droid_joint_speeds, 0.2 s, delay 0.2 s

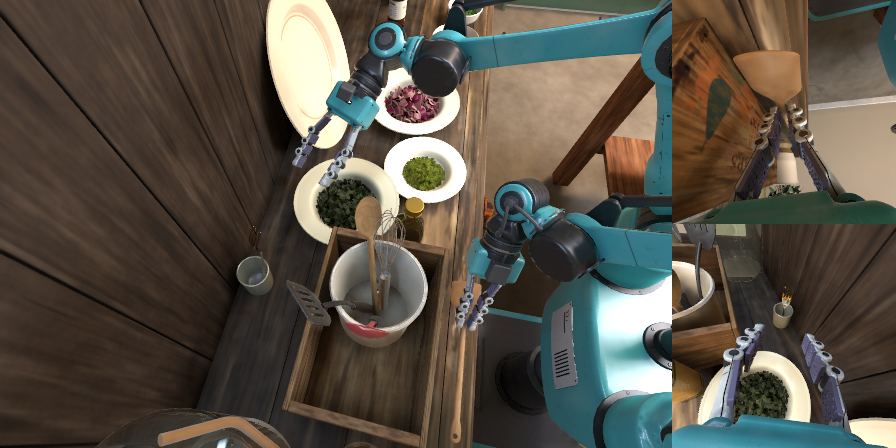R joints 16 30 117 56 79 -83, 686 -156 227, 41 73 -55, 87 -50 0, 58. L joints -46 20 144 -31 110 -49, 349 30 73, 11 58 -80, -99 2 -12, 10. Torso joints 84. Camera 523 270 832, 14 -46 -88, -98 -21 -4

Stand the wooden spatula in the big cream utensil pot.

[0.00, 0.00, 0.00, 0.00, 0.00, 0.00, 0.50, 0.00, -0.03, -0.02, 0.00, 0.00, 0.00, 1.00, 0.000]
